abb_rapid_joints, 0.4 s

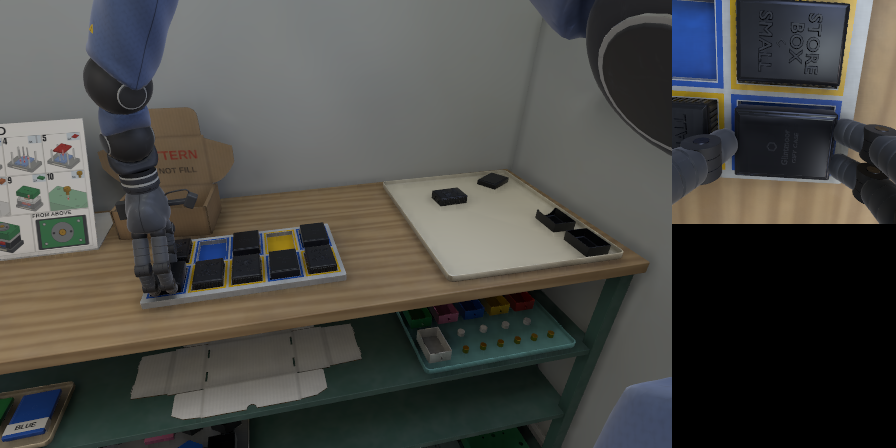R joints -34 132 -28 105 -17 19 34, 516 -776 42, 0 0 -100, 4 100 0, 72, tips 0 -47 176, 15 47 178, -15 47 178. Torso joints 736. Base. Camera 337 -80 498, -20 -85 -49, -97 24 -2
MoveAbsJ [-34.3,131.8,-28.2,104.8,-17.1,19.1,34.4], vmax, fine, tool0;
g_MoveTo 71.6;
Set_thumb [0.0,-47.3,176.3];
Set_index [15.2,46.8,177.8];
Set_middle [-15.2,46.7,177.6];
Set_torso [736.3];
Set_base [0.0,0.0,0.0];

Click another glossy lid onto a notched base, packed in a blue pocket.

MoveAbsJ [-34.7,131.7,-27.9,104.8,-17.1,18.8,34.4], vmax, fine, tool0;
g_MoveTo 56.6;
Set_thumb [0.0,-19.8,170.4];
Set_index [15.2,25.0,174.3];
Set_middle [-15.2,24.9,174.0];
